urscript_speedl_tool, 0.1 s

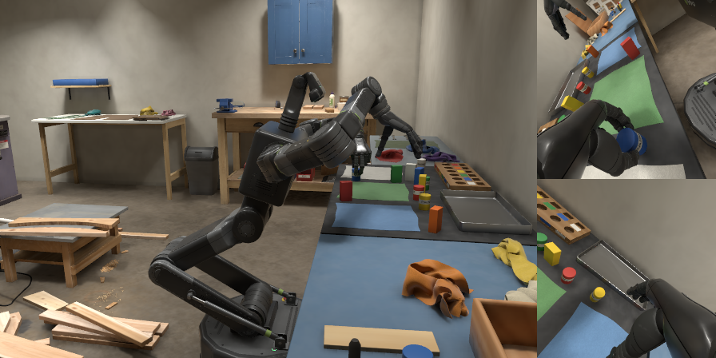R 403 266 1405, 0 100 0, 99 0 -17, 96, tips 15 -12 123, 21 106 124, 4 106 125, -13 107 122, -28 104 102. L 359 420 1839, 0 100 0, -10 0 100, 29, tips 15 -23 124, 24 -67 125, 6 -67 125, -10 -40 58, -21 -40 53. Base. Camera 459, 0 24 97, 100 2 0

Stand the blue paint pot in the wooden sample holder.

speedl(in_tool([0.000, 0.000, 0.000, 0.00, 0.00, 0.00]), a=5) # right
rq_move(0) # right
set_thumb([0.000, 0.000, 0.000]) # right
set_index([0.000, 0.000, 0.000]) # right
set_middle([0.000, 0.000, 0.000]) # right
set_ring([0.000, 0.000, 0.000]) # right
set_little([0.000, 0.000, 0.000]) # right
speedl(in_tool([0.000, 0.000, 0.000, 0.00, 0.00, 0.00]), a=5) # left
rq_move(217) # left
set_thumb([0.001, -0.011, -0.010]) # left
set_index([0.000, 0.000, 0.000]) # left
set_middle([0.000, 0.000, 0.000]) # left
set_ring([0.000, 0.000, 0.000]) # left
set_little([0.000, 0.000, 0.000]) # left
set_base([0.000, 0.000, 0.00])
